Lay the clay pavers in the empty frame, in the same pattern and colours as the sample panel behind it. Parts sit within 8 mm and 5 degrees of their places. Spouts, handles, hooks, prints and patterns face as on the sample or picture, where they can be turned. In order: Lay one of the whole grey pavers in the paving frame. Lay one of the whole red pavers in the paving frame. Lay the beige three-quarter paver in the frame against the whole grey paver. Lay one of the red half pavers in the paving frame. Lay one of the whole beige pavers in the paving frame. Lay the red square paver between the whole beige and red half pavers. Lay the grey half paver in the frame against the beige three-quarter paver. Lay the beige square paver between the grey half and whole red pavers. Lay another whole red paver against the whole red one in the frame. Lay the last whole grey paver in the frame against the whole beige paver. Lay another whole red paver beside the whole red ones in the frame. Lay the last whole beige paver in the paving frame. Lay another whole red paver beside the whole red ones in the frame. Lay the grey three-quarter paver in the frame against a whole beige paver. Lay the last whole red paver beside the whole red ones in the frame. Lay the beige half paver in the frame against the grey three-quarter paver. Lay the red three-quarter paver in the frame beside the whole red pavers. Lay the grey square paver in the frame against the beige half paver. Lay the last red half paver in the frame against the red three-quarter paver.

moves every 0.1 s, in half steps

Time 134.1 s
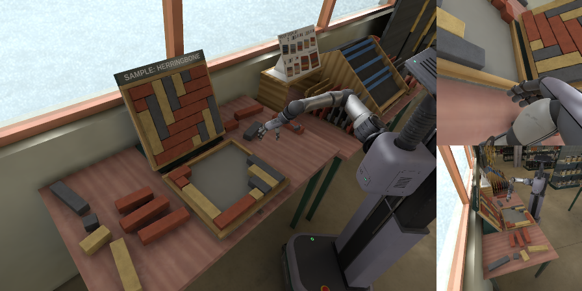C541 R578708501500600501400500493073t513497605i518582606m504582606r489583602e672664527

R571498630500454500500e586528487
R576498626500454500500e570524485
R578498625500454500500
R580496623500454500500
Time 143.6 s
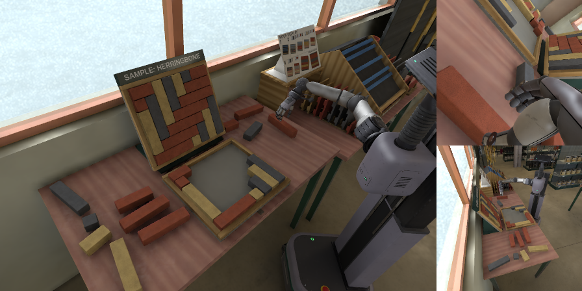C541 R608712551500600500418500443050t513509605i518573605m503570606r490570603e685669524

R500556498t500499500i500499500m500499499r500498500
R500548498t500509499i500493500m500496499
R500534498t500502500i500497500m500499500
R498522498t500511499i500493500m500496500
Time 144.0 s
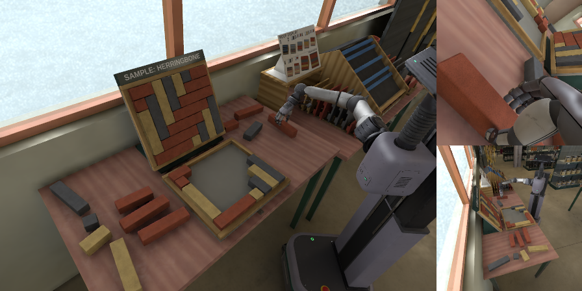C541 R608721551500600500418500443041t513514604i517567605m503567605r490568603e685669524

R498512498t500497500i500501500m500501500
hold
Rt500495500
R500500498i500501500
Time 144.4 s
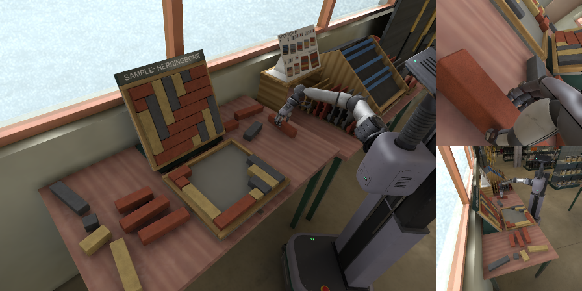C541 R607722551500600500418500443044t513511604i518568605m503568605r490568603e685670524

Rt500499500
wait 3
Rt500505500i500495500m500495500r500495500
hold
Rt500505500i500495500r500495500
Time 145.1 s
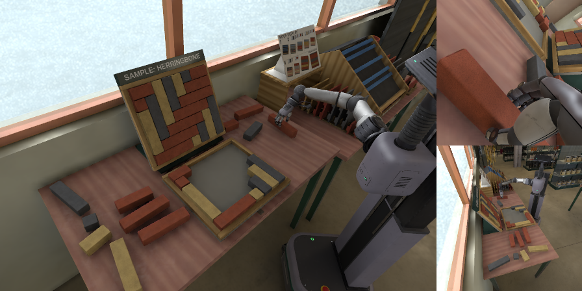C541 R607722551500600500418500443038t513514604i518564605m503564605r490565603e685670524

Rt500504500i500499500m500501500r500494500
Rt500506499i500496499m500498499r500496499
Rt501521495i500488497m500494498
Rt503534488i500480495m500489497r500494498
Rt504537485i499479494m500489497
Rt504537485i499478494m500488497
hold
Rm501488497
Ri500477493
R500496498
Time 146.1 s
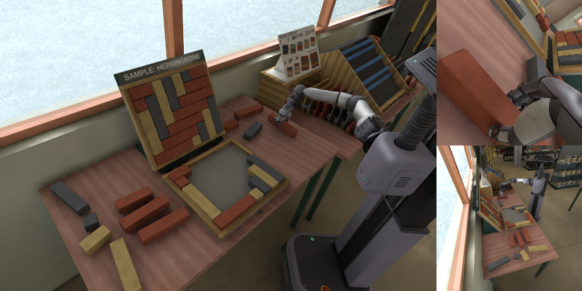C541 R607722551500600500418500442033t513517604i518562605m503563605r489563602e685670524

R500492498
R500486496
R501476494498498502500
R499466486495496508500
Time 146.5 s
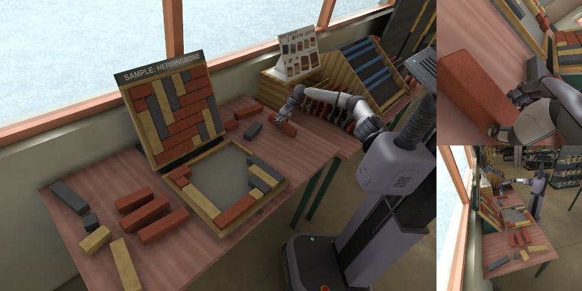C541 R608722551500600499418499442033t514517604i518562605m504562605r489563602e685670524

R499458472488494515500
R499458450482492522500
R499458428477490528500
R497466407473490531500
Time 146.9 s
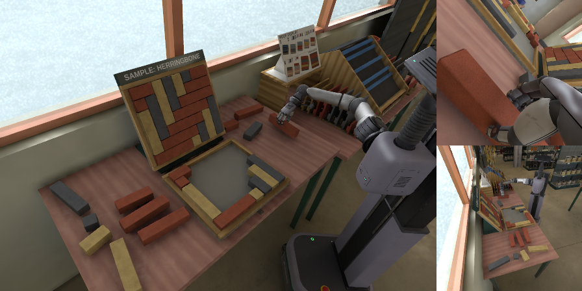C541 R607717543489599490422485440033t514516604i518562605m504562605r490562602e689672523

R495476393470490533500
R493490389470488533500
R495498393470488533500
R497506409470488535500e525554472
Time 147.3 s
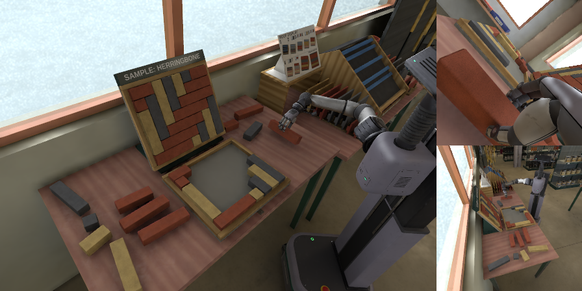C541 R605716526473593474430462439033t514516605i518562605m504562605r490562602e695678519

R499512428470488535500t502538484e517558472
R503518450470488533500
R507522473471488531500
R507522489475490528500
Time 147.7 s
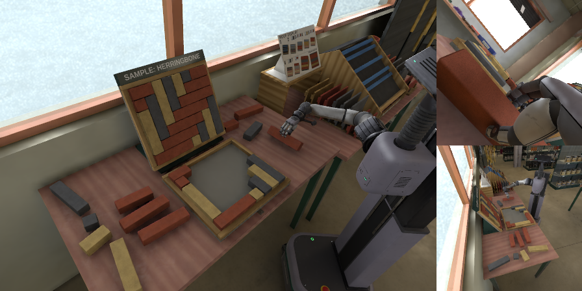C541 R605718518461583460441444442033t514516605i518561605m504562605r490562602e697686515

R508520499479492524500
R506514501486494517500
hold
R502498500495498506500i498480494m500490497
